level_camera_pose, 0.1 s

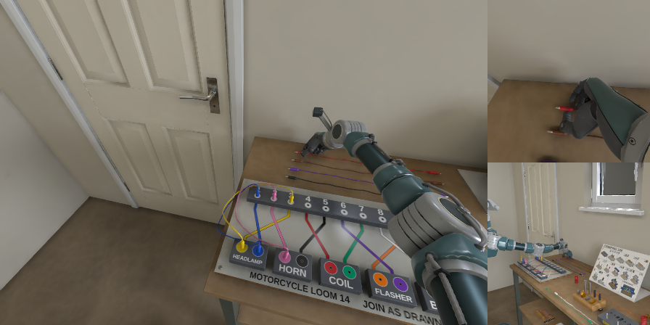R 223 529 610, -56 82 9, 43 20 88, 11, tips 18 28 106, 17 66 108, 6 43 74, -10 40 66, -22 40 59. Base. Camera 1391, 0 69 72, 100 0 0
R556632402444582509543520588011t500500500i500500500m500500500r500500500l500500500 B500500500

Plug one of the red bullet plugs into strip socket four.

R555635403444582509543520588011t500499501i499500500m500501501
